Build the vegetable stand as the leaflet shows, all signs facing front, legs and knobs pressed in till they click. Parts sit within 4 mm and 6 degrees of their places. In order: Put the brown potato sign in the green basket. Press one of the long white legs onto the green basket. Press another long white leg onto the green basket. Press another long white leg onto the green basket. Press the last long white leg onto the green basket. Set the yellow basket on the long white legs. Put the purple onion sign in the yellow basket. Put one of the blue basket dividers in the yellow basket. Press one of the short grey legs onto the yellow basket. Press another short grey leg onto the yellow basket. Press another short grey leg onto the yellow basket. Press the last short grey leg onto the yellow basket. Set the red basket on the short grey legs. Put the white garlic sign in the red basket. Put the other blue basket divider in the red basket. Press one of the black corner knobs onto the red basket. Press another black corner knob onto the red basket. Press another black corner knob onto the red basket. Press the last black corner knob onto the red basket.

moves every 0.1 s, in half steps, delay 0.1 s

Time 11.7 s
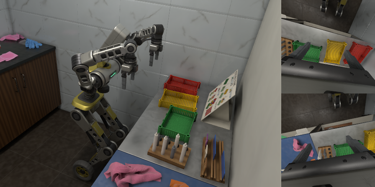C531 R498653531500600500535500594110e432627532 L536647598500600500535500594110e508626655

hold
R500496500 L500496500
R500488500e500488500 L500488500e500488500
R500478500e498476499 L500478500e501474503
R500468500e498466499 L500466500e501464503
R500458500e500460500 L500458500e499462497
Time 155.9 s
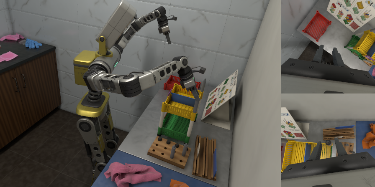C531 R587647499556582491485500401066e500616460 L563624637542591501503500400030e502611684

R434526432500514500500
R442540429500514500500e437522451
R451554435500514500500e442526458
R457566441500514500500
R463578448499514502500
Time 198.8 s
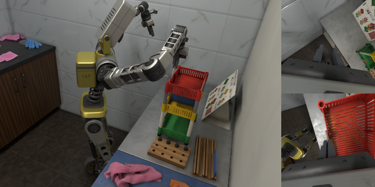C531 R563630548506598516593500462003e526604481 L535623671539591515536500407030e464614696

hold
hold
hold
R501500498
R499502497
R499502497
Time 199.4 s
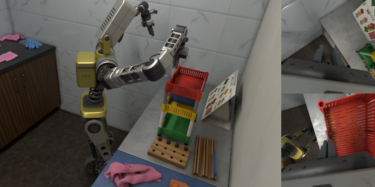C531 R563630547507598516593500462003e526604481 L534623671539591515536500407030e464614696

R501500498
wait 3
R500502500
R500508500
R501512498
R501512498
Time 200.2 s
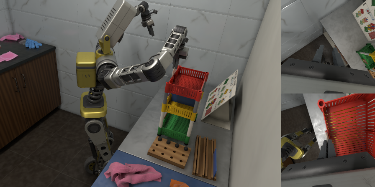C531 R563631547507598516593500462003e526605480 L534623671539591515536500407030e464614696

R500510500
R500512500
R500512500
R500510500500498500500
R500510500
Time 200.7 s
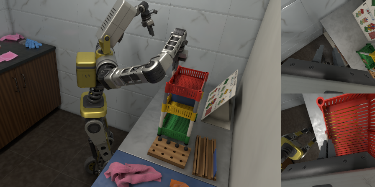C531 R563634547507598516593500462003e526606480 L534623671539591515536500407030e464614696

R500512500
R500512500
R500512500
R500512500
R500508500
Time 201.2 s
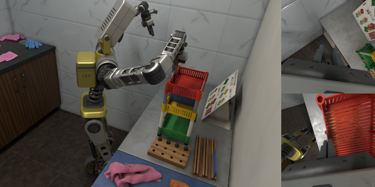C531 R563638547506598516593500463003e527608479 L534623671539591515536500407030e464614696

hold
R500502500
hold
hold
R500502500500500500521
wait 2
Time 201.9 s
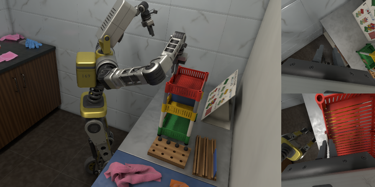C531 R562638547506599516593500463022e527608479 L534623671539591515536500407030e464614696

hold
R500488500
R500466500
R500452487
R500454462499502502500
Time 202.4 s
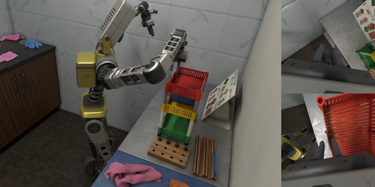C531 R563632546507598516593500463024e526606480 L534623671539591515536500407030e464614696

R500468438497504501528
R504484420496506500500e473506463
R505496412495506502500e473512459
R508500411497506503500e474514461
R506500419497506503500e469506466
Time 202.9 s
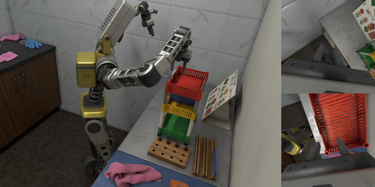C531 R564628525506599513591500458052e519608470 L534623671539591515536500407030e464614696

R506496430497502501500e472502474
R504494453
R503498479
hold
hold
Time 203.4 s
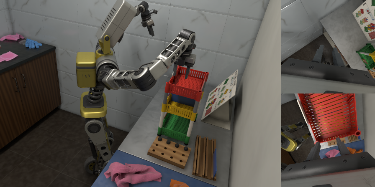C531 R565627514505599512591500458052e516609466 L534623671539591515536500407030e464614696

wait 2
B500500501
B500500509
B500500524
L499500502 B500500541
R500500504 L498500504 B500500554
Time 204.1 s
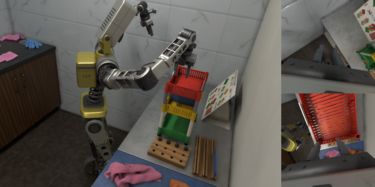C531 R567627520505599512593500462052e523609471 L529623675538591517541500409030e455614697

B500500562
L497500501 B500500566
B500500565
B500500558
B500500547
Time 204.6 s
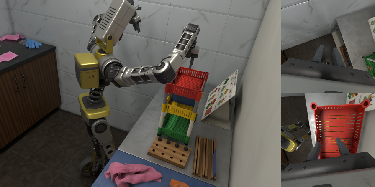C531 R576627550502599513599500485052e544609492 L502623692533591526561500421030e424615695

B500500533
L503500499 B500500516
R500500496 L505500498
hold
hold
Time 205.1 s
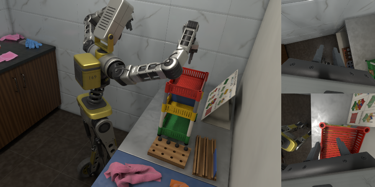C531 R577627560501599513600500494052e549609497 L492623695531591529568500426030e417614693

hold
R520488485504502500500e492492494
R542476466509502500500e489488491
R557468453512504499500
R565466444512504497500
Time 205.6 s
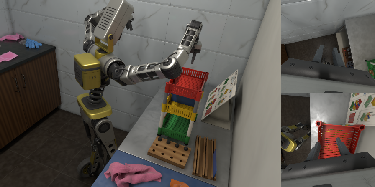C531 R581624557501599516600500493052e547608496 L492623695531591528568500426030e417614693

R569470437514504498500
R566480429512506499500
R557498420510506498500
R546516415508504497500
R535532410505504498500
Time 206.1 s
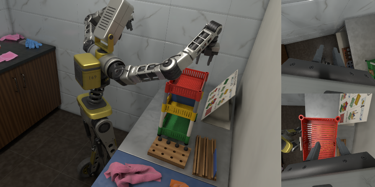C531 R600619536503596529599500488052e547610493 L492623695531591529568500426030e417614693

R526544411503506499500
R518552414500506500500
R513556414498506499500
R511560415496504500500
R509564418493504501500
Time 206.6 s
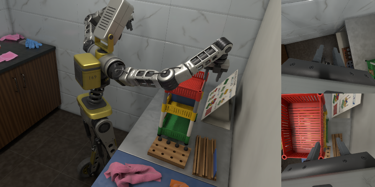C531 R606632512505595530598500483052e544620483 L492623695531591528568500426030e417614693

R510566421490506502500
R509570423488506501500
R510574425486504502500
R513578429485504504500
R514582436483506503500
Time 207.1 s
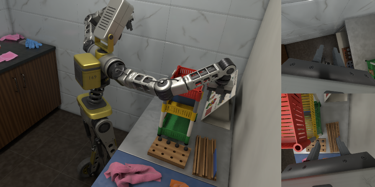C531 R609650492505598521598500479052e541627478 L492623695531591529568500426030e417614693

R512586440480506504500e493514492
R514590447480504506500e500512500
R516592455480504504500
R519596465486504502500
R517596468493502501500
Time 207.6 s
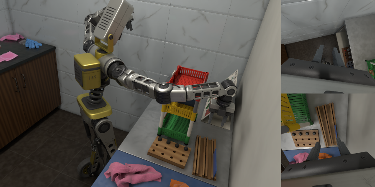C531 R613677475500600502597500474052e542633478 L492623695531591529568500426030e417614693

R515596472
R515594476
R511584485
R505568494
R501538498
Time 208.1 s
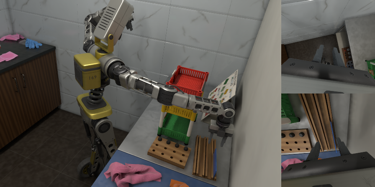C531 R617702469500600500596500474052e547638482 L492623695531591529568500426030e417614693

R500512500
hold
hold
R515526496496500489474
R526554492496500480500
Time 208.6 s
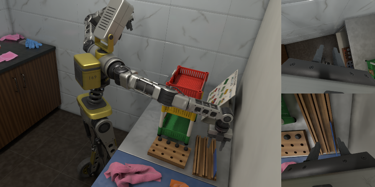C531 R617706469501600500596499474051e547639482 L492623695531591529568500426030e417614693

R519564491497500488500
R511560496
R506546501
R503532499
R501516498
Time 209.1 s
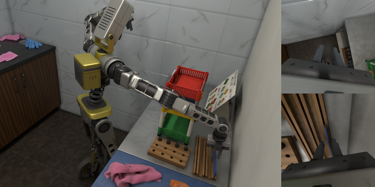C531 R621721468509600498596491474026e549645486 L492623695531591528568500426030e417614693

hold
hold
R500500500501500498474
R500500500
hold
hold
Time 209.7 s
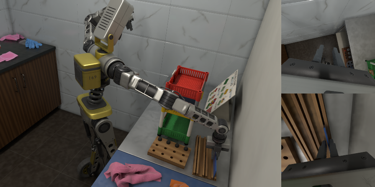C531 R621723468510600498596490474004e549646486 L492623695531591529568500426030e417614693

hold
hold
R500492500
R497482501
R497474501
R496470500499500502500
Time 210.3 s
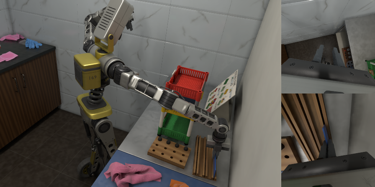C531 R621721468510600498596490474003e549645485 L492623695531591529568500426030e417614693

R480462506501500512500
R466454511505500518500
R475442506505500513500
R493434506
R501422516e495472496
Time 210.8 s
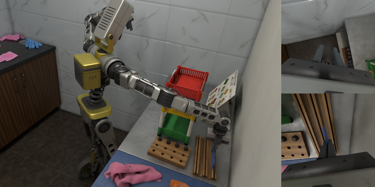C531 R616707469501600501596500474003e545639481 L492623695531591529568500426030e417614693

R504410528500502500500e495468496
R506404536502508501500
R507404538504512500500
R508404541505516498500
R508404541508520497500
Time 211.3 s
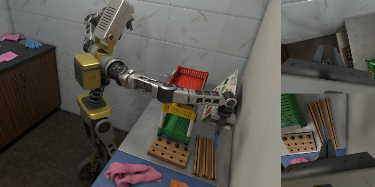C531 R617681478501600503594500467003e545631481 L492623695531591529568500426030e417614693

R508404541508522497500
R508404541505522498500
R509406542505522498500
R508406545506520496500
R504408548504520495500
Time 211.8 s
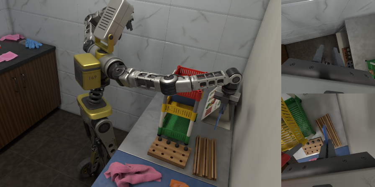C531 R619657488504600508587500450003e548623487 L492623695531591529568500426030e417614693

R501410551503522497500
R496416557503522499500
R490422566503520499500
R484428572503520497500e495462520
R479436579501520498500e492464518
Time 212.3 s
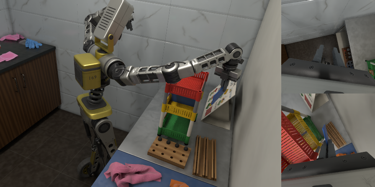C531 R618631505510599511573500432003e549610497 L492623695531591529568500426030e417614693

R473446582500522500500
R467456586500522500500
R463468589502520501500
R458476591501520503500
R456486592499522502500e491476514
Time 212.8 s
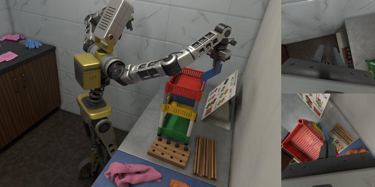C531 R609619529512599509558500419003e548604501 L492623695531591529568500426030e417614693

R454494591499522502500e488472512
R450500589500522504500e490472517
R450506589499522506500e495474526
R450512589497522505500e499480530
R448512588497522505500e501484536
